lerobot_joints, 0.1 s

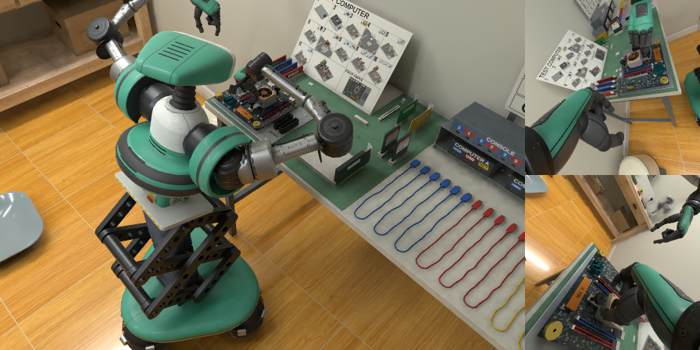R joints 119 34 -82 125 89 -60 1, 400 69 943, 30 0 -95, 1 100 1, 29, tips 15 17 125, 16 78 126, 6 44 74, -10 40 66, -22 39 60. L joints 1 97 43 98 127 -88 -41, 457 366 1024, 0 0 -100, -49 87 0, 28, tips 15 -17 124, 15 -77 126, 7 -43 74, -10 -40 66, -21 -39 59. Torso joints 126. Base. Camera -412 -952 1964, 43 51 -74, 76 -65 -1
{"right_j1.pos": 119.4, "right_j2.pos": 34.5, "right_j3.pos": -81.6, "right_j4.pos": 125.4, "right_j5.pos": 89.0, "right_j6.pos": -59.7, "right_j7.pos": 1.2, "right_grip.pos": 30, "right_thumb_x.pos": 15.1, "right_thumb_y.pos": 16.6, "right_thumb_z.pos": 124.7, "right_index_x.pos": 15.5, "right_index_y.pos": 77.8, "right_index_z.pos": 125.6, "right_middle_x.pos": 6.0, "right_middle_y.pos": 43.6, "right_middle_z.pos": 74.2, "right_ring_x.pos": -9.9, "right_ring_y.pos": 40.0, "right_ring_z.pos": 65.9, "right_little_x.pos": -21.6, "right_little_y.pos": 39.4, "right_little_z.pos": 59.6, "left_j1.pos": 1.1, "left_j2.pos": 96.6, "left_j3.pos": 42.8, "left_j4.pos": 98.3, "left_j5.pos": 127.2, "left_j6.pos": -88.3, "left_j7.pos": -40.7, "left_grip.pos": 29, "left_thumb_x.pos": 14.9, "left_thumb_y.pos": -16.8, "left_thumb_z.pos": 124.0, "left_index_x.pos": 15.4, "left_index_y.pos": -76.8, "left_index_z.pos": 125.6, "left_middle_x.pos": 6.7, "left_middle_y.pos": -43.5, "left_middle_z.pos": 74.2, "left_ring_x.pos": -10.0, "left_ring_y.pos": -40.3, "left_ring_z.pos": 65.8, "left_little_x.pos": -21.1, "left_little_y.pos": -38.9, "left_little_z.pos": 59.4, "t1.pos": 126.0, "forward.pos": 0.0, "left.pos": 0.0, "turn_left.pos": 0.0}

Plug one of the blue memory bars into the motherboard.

{"right_j1.pos": 120.4, "right_j2.pos": 31.8, "right_j3.pos": -81.5, "right_j4.pos": 118.3, "right_j5.pos": 92.1, "right_j6.pos": -60.0, "right_j7.pos": -3.8, "right_grip.pos": 30, "right_thumb_x.pos": 14.9, "right_thumb_y.pos": 16.8, "right_thumb_z.pos": 124.7, "right_index_x.pos": 15.4, "right_index_y.pos": 77.4, "right_index_z.pos": 125.6, "right_middle_x.pos": 6.7, "right_middle_y.pos": 43.6, "right_middle_z.pos": 74.4, "right_ring_x.pos": -10.7, "right_ring_y.pos": 40.0, "right_ring_z.pos": 66.0, "right_little_x.pos": -21.4, "right_little_y.pos": 39.4, "right_little_z.pos": 59.7, "left_j1.pos": 1.1, "left_j2.pos": 96.5, "left_j3.pos": 42.8, "left_j4.pos": 98.4, "left_j5.pos": 127.1, "left_j6.pos": -88.4, "left_j7.pos": -40.7, "left_grip.pos": 30, "left_thumb_x.pos": 15.0, "left_thumb_y.pos": -16.3, "left_thumb_z.pos": 124.0, "left_index_x.pos": 15.4, "left_index_y.pos": -77.3, "left_index_z.pos": 125.6, "left_middle_x.pos": 6.7, "left_middle_y.pos": -43.5, "left_middle_z.pos": 74.3, "left_ring_x.pos": -10.0, "left_ring_y.pos": -40.2, "left_ring_z.pos": 65.5, "left_little_x.pos": -21.6, "left_little_y.pos": -38.9, "left_little_z.pos": 59.0, "t1.pos": 126.0, "forward.pos": 0.1, "left.pos": 0.0, "turn_left.pos": 0.0}
